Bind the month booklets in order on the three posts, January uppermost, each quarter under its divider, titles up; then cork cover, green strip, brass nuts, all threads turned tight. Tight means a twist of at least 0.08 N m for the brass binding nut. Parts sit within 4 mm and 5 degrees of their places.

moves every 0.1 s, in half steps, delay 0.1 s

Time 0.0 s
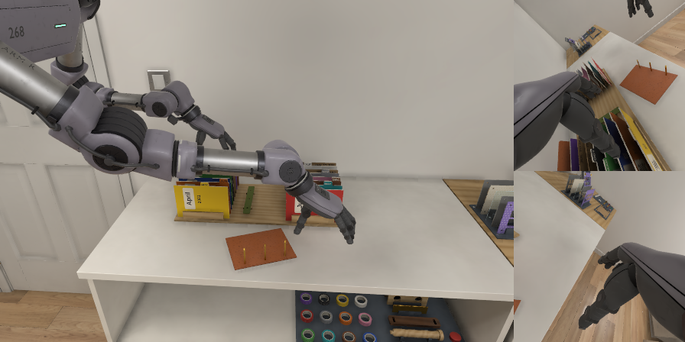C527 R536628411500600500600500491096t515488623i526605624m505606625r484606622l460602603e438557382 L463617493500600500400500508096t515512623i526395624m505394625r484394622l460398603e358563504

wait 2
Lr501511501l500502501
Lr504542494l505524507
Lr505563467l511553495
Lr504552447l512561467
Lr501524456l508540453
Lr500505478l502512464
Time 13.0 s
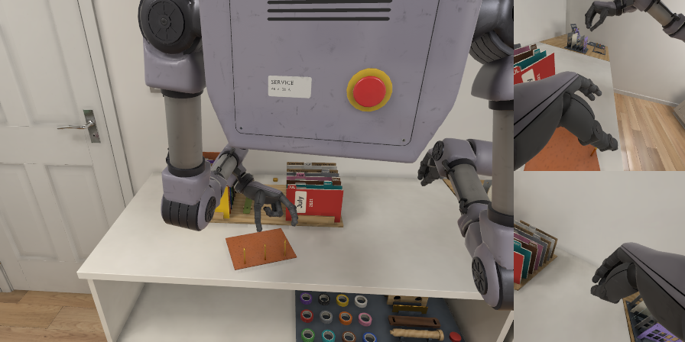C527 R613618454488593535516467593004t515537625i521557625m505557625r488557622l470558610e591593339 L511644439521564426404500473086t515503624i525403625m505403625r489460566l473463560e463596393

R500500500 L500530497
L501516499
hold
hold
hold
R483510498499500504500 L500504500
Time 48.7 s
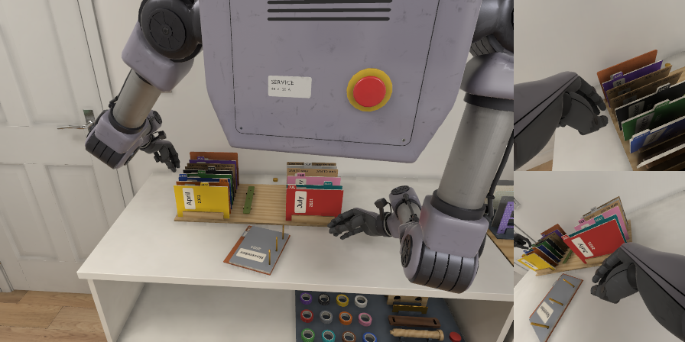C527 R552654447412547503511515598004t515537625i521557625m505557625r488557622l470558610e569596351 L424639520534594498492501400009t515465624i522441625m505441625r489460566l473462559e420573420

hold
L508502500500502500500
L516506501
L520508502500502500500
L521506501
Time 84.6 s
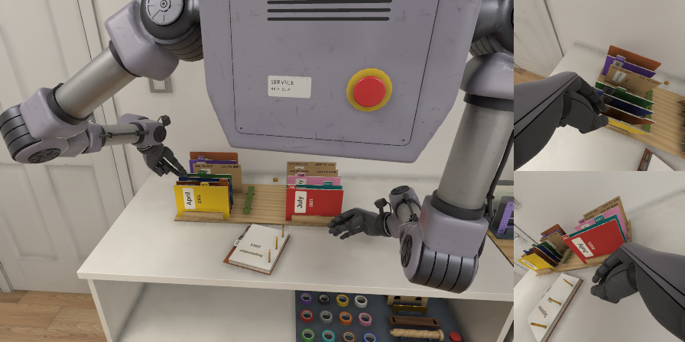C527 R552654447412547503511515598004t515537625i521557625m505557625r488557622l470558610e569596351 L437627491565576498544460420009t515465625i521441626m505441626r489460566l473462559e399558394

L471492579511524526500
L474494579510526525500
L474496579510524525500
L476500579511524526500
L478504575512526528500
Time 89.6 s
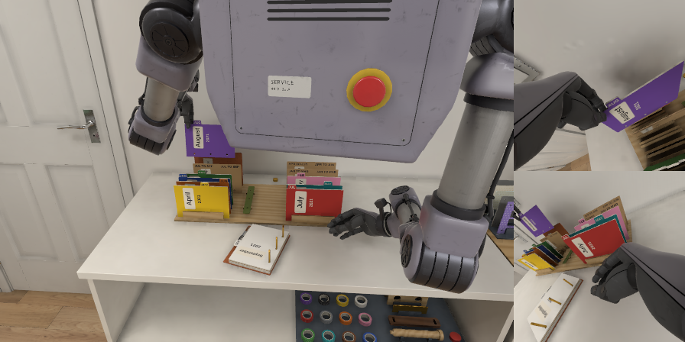C527 R552654447412547503511515598004t515537625i521557625m505557625r488557622l470558610e569596351 L437603537506600494496494400000t514458624i521447625m505447625r488459557l473461552e436572437

L518492445472482483500
L520502437471482481500
L521512433471482481500
L524518430474482481500
L525522425474480481500
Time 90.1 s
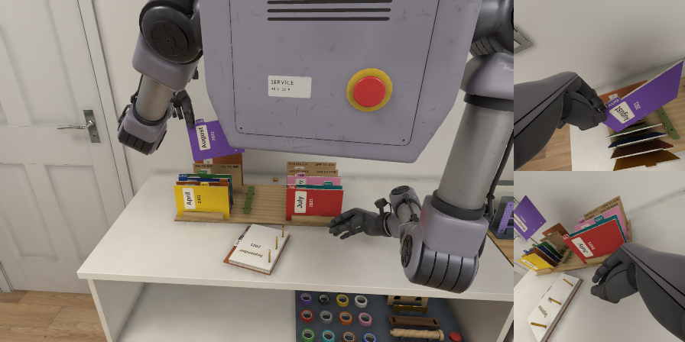C527 R552654447412547503511515598004t515537625i521557625m505557625r488557622l470558610e569596351 L442601522524593472510469405000t514458624i521447625m505447625r488458556l472461551e431572433

L526528421471480481500
L528532420471482481500
L528534420474482481500
L528538417474480481500
L529542415472480480500
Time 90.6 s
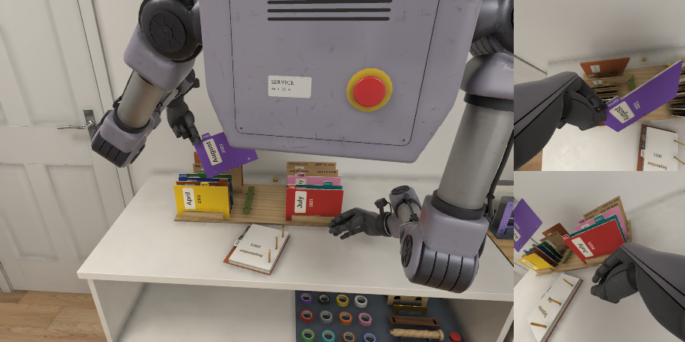C527 R552654447412547503511515598004t515537625i521557625m505557625r488557622l470558610e569596351 L451608500544579457519445419000t514458624i521446625m505447625r488458556l472461551e421573420

L530544417472480480500
L530546414474480481500
L530548414474480481500
L530550414474480481500
L530552417474480481500
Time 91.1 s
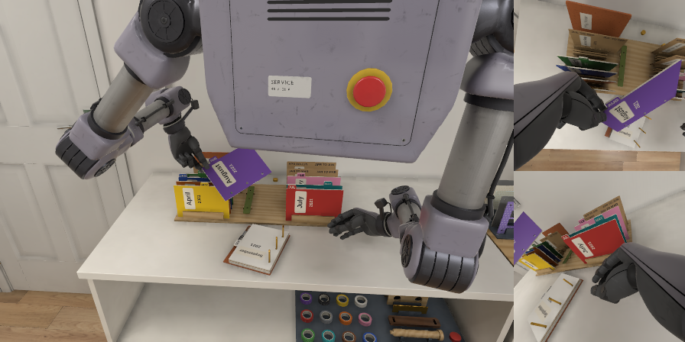C527 R552654447412547503511515598004t515537625i521557625m505557625r488557622l470558610e569596351 L461620474567555450521422442000t514458624i521446625m505447625r488458556l472461551e411571401

L530554417474480481500
L528554420475480483500
L526556421475482483500
L527558427477482481500
L527558432477480481500t507467482i498520490m500515492r500499499l500499500
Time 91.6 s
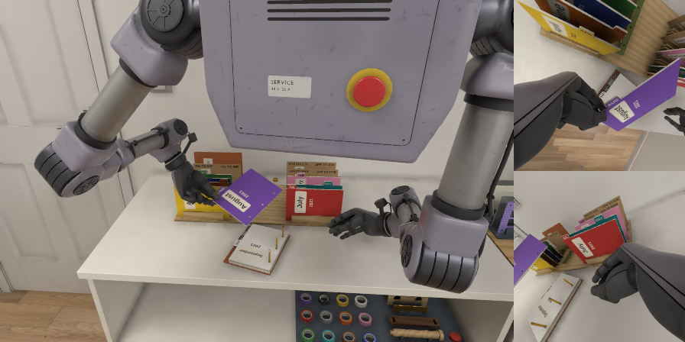C527 R552654447412547503511515598004t515537625i521557625m505557625r488557622l470558610e569596351 L469633454582533453516408464000t515458624i521446625m505447625r488458556l472461551e412573389

L522552441477482484500
L517548455480484487500
L512540473485488489500
L506530484490492493500
L504522493493496496500
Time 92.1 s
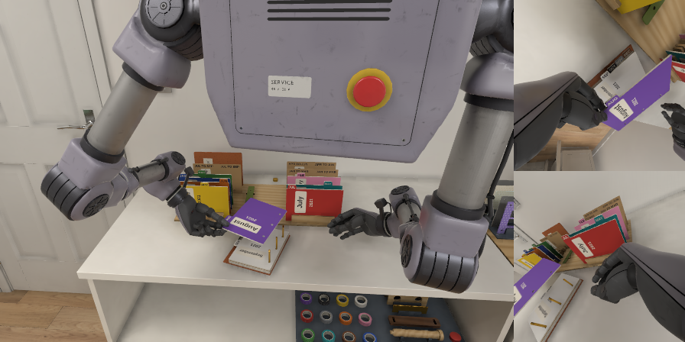C527 R552654447412547503511515598004t515537625i521557625m505557625r488557622l470558610e569596351 L475646440592511463506401484000t516459624i521446626m505448624r488457556l472460551e419579380

L501516499t505466481m500513493
L500508500
hold
hold
L504508498503498497500
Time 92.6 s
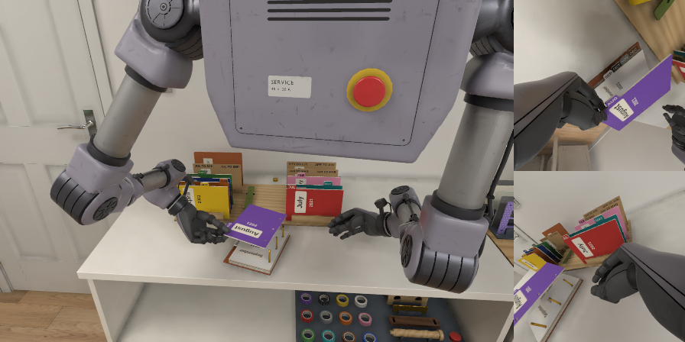C527 R552654447412547503511515598004t515537625i521557625m505557625r488557622l470558610e569596351 L475649439593509464504401488000t516458624i521446626m505448625r488457556l472460551e421581380

L508516497506498497500
L511520494506500497500
L511520497506500497500
L507518498
L504516498501498499500
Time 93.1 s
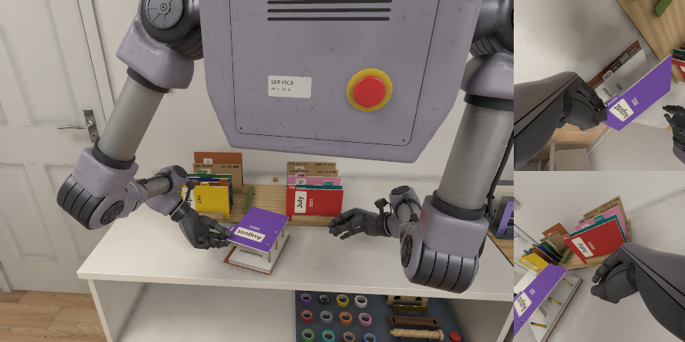C527 R552654447412547503511515598004t515537625i521557625m505557625r488557622l470558610e569596351 L478654438593507465502401484000t516458624i521446626m505448625r488457556l472460551e425583379

L501516499
L500516500
L500518500t504467482i498521490
L500518500501500501500
L500518500503500503500
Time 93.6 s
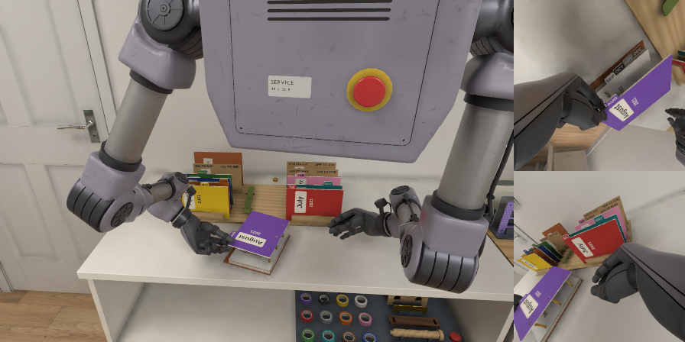C527 R552654447412547503511515598004t515537625i521557625m505557625r488557622l470558610e569596351 L478658438594507466501401483000t516458624i521446626m505448625r488457556l472460551e428585380

L500516500503500506500
hold
hold
L500500500501500501500
hold
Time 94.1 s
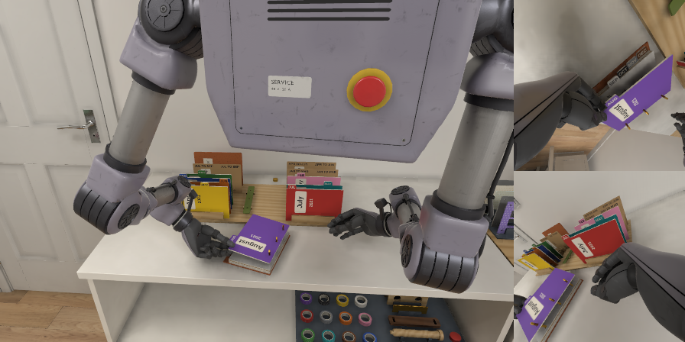C527 R552654447412547503511515598004t515537625i521557625m505557625r488557622l470558610e569596351 L478661438594510466504402482000t515458624i521446626m505448625r488457556l472460551e430586380

hold
L500500500502500504500t503474488i499517493m500510495
L503500500502500510500t501491497i500506498m500503498
L504500498503500511500t500501500i500499500m500499500
L504500498503500511500
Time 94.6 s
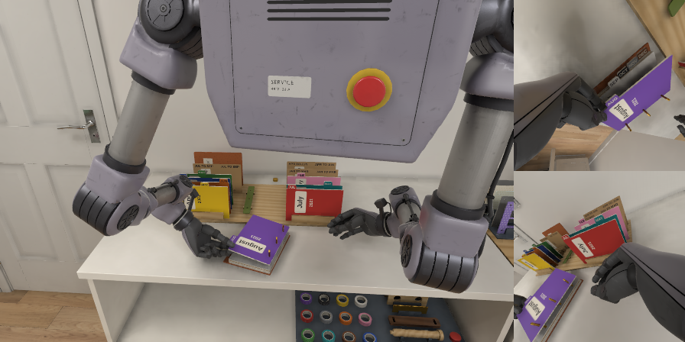C527 R552654447412547503511515598004t515537625i521557625m505557625r488557622l470558610e569596351 L478661438593515466508402481000t515459624i521446626m505448625r488457556l472460551e430586378

L503498497503500511500m500499500
L500498500503500511500t500500499i500499500m500499500
L487500505t500502500i500497500m500497500
L475500510t500504499i500496499m500496499
L462496514t500503500m500497500
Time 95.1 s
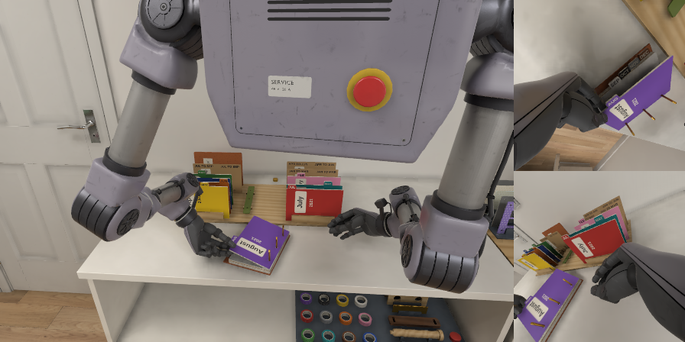C527 R552654447412547503511515598004t515537625i521557625m505557625r488557622l470558610e569596351 L478662438591524467517404478002t515461624i521443626m505445625r488457556l472460551e431586375

L458492516503500500500
L468478517510502501500r500502504l500501503
L484464518517506499500i500501500r500503506l500501504
L501456523525508499500t500501500m500499500r500503507l500501504
L511454529530508500500r500501506l500501504
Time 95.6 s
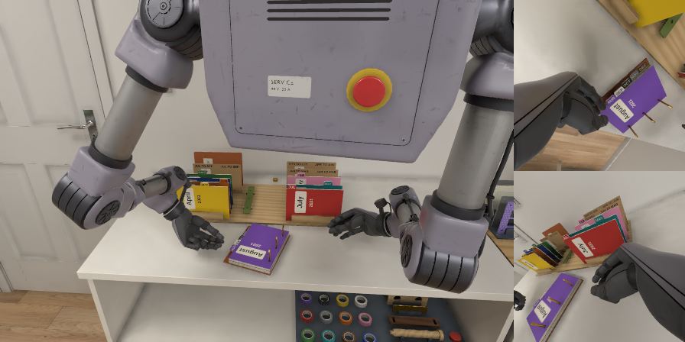C527 R552654447412547503511515598004t515537625i521557625m505557625r488557622l470558610e569596351 L469657442590527467517406471009t515464624i522440625m505442625r488459559l472461553e422581378

L519452536533508500500r500500504l500501504
L524454539534508499500r500500503l500501504
L529458543534510499500
L533462544533510500500r500500501l500501501
L534464545533508500500
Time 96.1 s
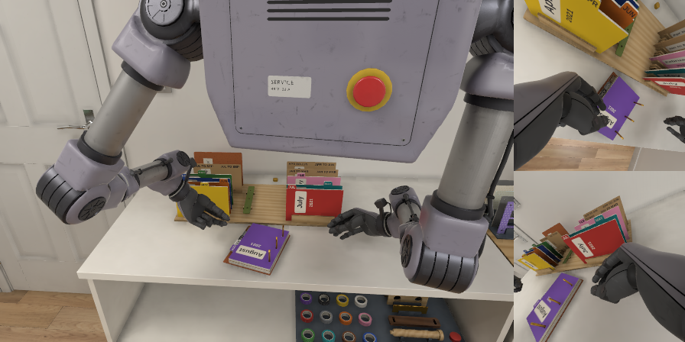C527 R552654447412547503511515598004t515537625i521557625m505557625r488557622l470558610e569596351 L474645452588537469513419443009t515465624i522441625m505441625r489460566l473462559e418578377

L536466544534508499500
L536470544531508499500
L540472545531508499500
L541474544533508500500
L543476545535510500500
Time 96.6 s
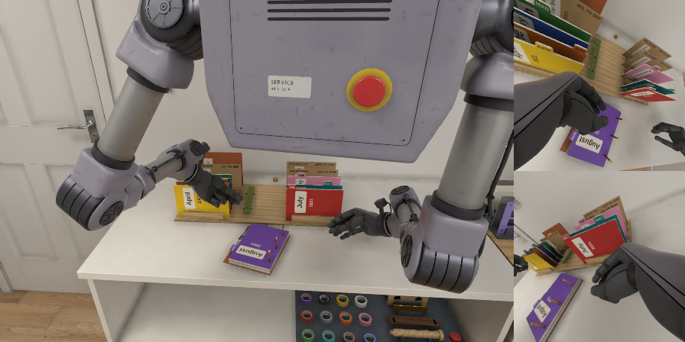C527 R552654447412547503511515598004t515537625i521557625m505557625r488557622l470558610e569596351 L484636465585546474507440420009t515465624i522441625m505441625r489460566l473463559e425583378

L544482543533510500500
L546488542533508500500
L547492538533508500500
L547498535533508500500
L548506533533508500500
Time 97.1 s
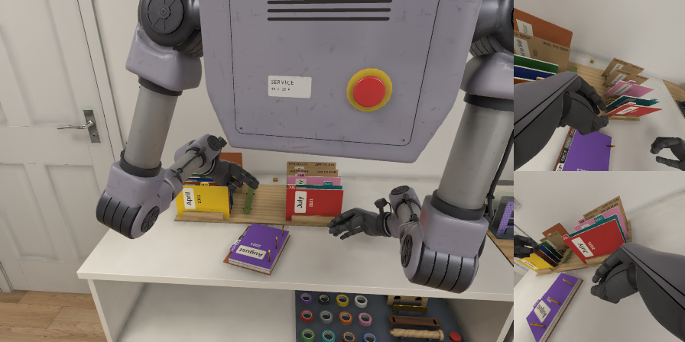C527 R552654447412547503511515598004t515537625i521557625m505557625r488557622l470558610e569596351 L496632477583553482500469405009t515465624i522441625m505441625r489460566l473463559e440591381

L551516530533508500500
L546526521528508499500
L539532511523506499500
L531530504516504501500
L525524499510502501500
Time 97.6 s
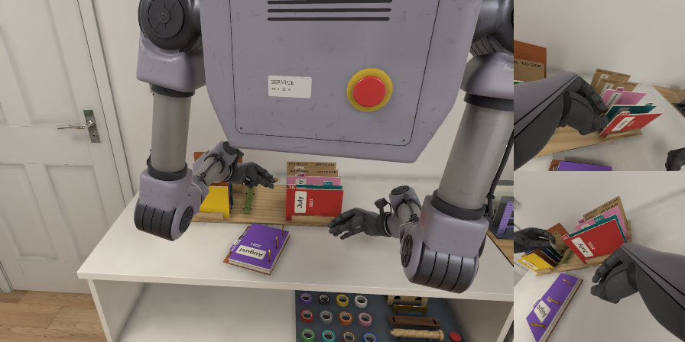C527 R552654447412547503511515598004t515537625i521557625m505557625r488557622l470558610e569596351 L509637484582557491492495400009t515465624i522441625m505441625r489460566l473463559e454595385

L514512499
hold
hold
hold
L507504498
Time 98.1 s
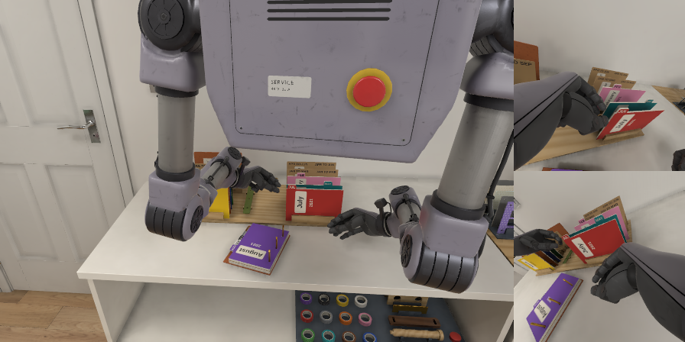C527 R552654447412547503511515598004t515537625i521557625m505557625r488557622l470558610e569596351 L512640484582557493491500400009t515465624i522441625m505441625r489460566l473463559e458596385

L514506497501500499500
L520504496503500500500
L520504496
L525506496503500500500
L529508495
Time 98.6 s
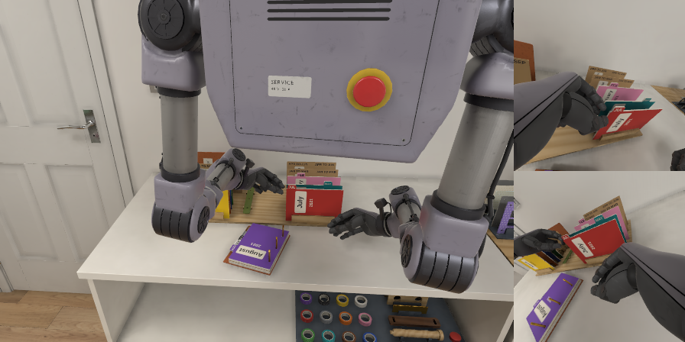C527 R552654447412547503511515598004t515537625i521557625m505557625r488557622l470558610e569596351 L516642483582557493491501400009t515465624i522441625m505441625r489460566l473463559e463596384

L528508493503500500500
L521506495503500500500
L511502497503500500500
hold
L500500500
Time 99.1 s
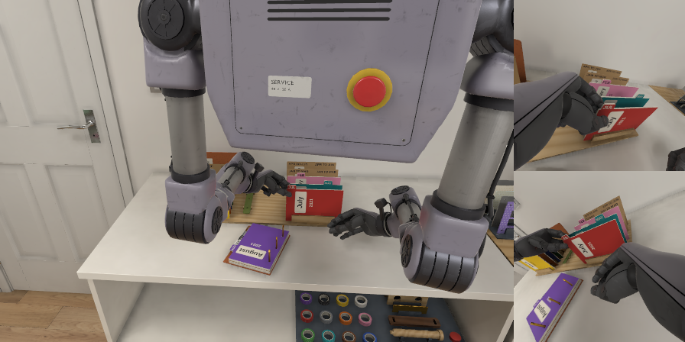C527 R552654447412547503511515598004t515537625i521557625m505557625r488557622l470558610e569596351 L522643482582557495491504400009t515465624i522441625m505441625r489460566l473463559e468597383

hold
Li500501500m500502500
Lt500496500i500504500m500505500
hold
Li500504500m500505500
Lt500497500i500504500m500505500
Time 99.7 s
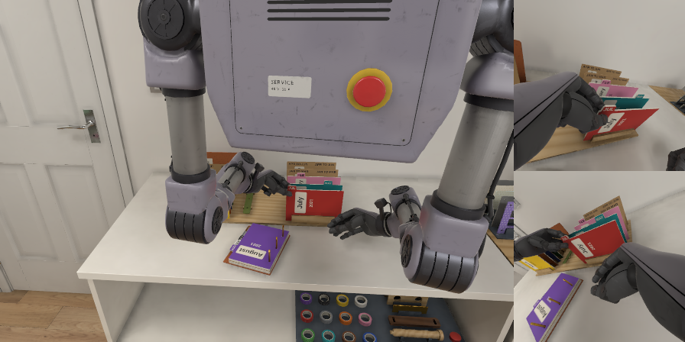C527 R552654447412547503511515598004t515537625i521557625m505557625r488557622l470558610e569596351 L522643482582557495491504400002t515462624i521445625m505445626r489460566l473463559e468597383

Lt500497500i500504500m500501500
Lt500494498i500502499m500503498
Lt502481492i499508496m500509494r500499498l500499498
Lt504469484i499514492m500516490r500500497l500500497
Lt505468483i499516492m500517490
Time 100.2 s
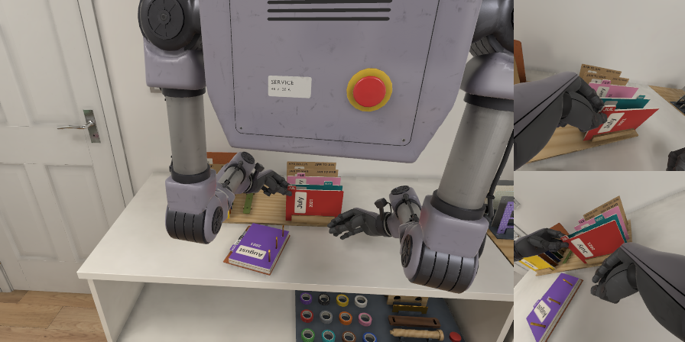C527 R552654447412547503511515598004t515537625i521557625m505557625r488557622l470558610e569596351 L522643482582557495491504400000t515459623i521447625m505447625r489459564l473462558e468597383

Li499516492r500500497l500500498
Lr500500497l500500498
Ll500500498
L500492500m500517490r500500497l500500498
L500480500
L499458499r500499497l500499498
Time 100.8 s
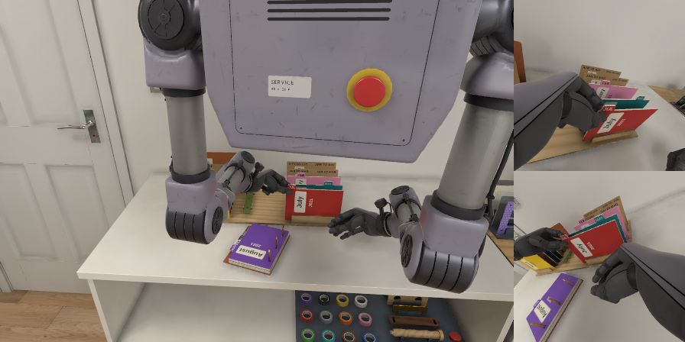C527 R552654447412547503511515598004t515537625i521557625m505557625r488557622l470558610e569596351 L522642482582557495491504400000t515459623i521447624m505447625r489460560l473462554e468597383

L499440499499500499500
L496434496491494495500
L493436493483488489500m500516491r500499498l500499498
L484452485478484485500
L476468478475480483500
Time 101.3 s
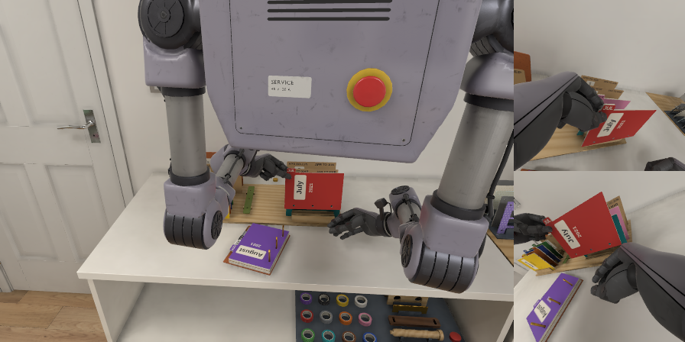C527 R552654447412547503511515598004t515537625i521557625m505557625r488557622l470558610e569596351 L520625481586551496499493400000t515459623i521446624m505448625r488458556l472461551e467596377

L472482471475480483500
L469488469475480483500
L466494466475480483500
L463498463474480481500
L462502462474480481500
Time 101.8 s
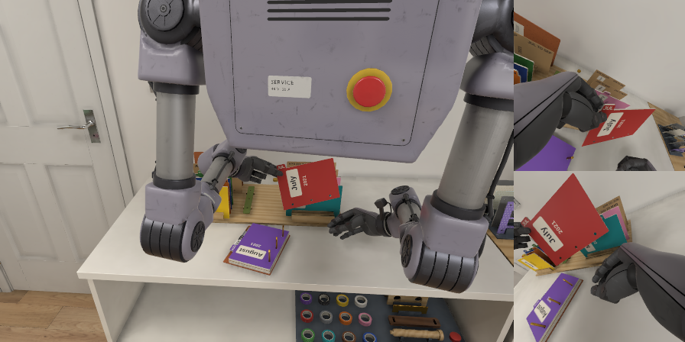C527 R552654447412547503511515598004t515537625i521557625m505557625r488557622l470558610e569596351 L511621472593536503515468406000t515459623i521446624m505448625r488458556l472461551e459593365

L462504462475480483500
L461508459475480483500
L461512459475480483500
L460514458474480481500
L460514458475480483500
